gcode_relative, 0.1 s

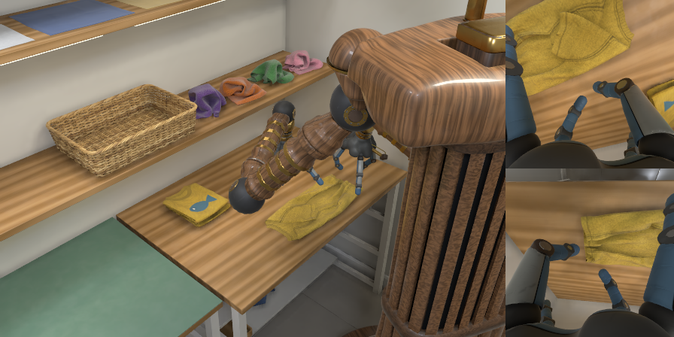R 604 -65 110, 27 4 -96, 27 96 12, 60, tips 0 -40 179, 145 0 158, 0 40 179, -146 0 157. L 598 226 129, 0 0 -100, -75 67 0, 24, tips 0 22 179, 146 0 158, 0 -21 179, -146 0 157. Base. Camera -841 788 1196, 80 -24 -55, -31 -95 -3

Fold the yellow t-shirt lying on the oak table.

T1 G91 G1 X-2.1 Y-1.5 Z-2.3 A0.2 B0.3 C0.0 S60.3
T2 G91 G1 X0.0 Y0.0 Z0.0 A0.0 B0.0 C0.0 S24.1
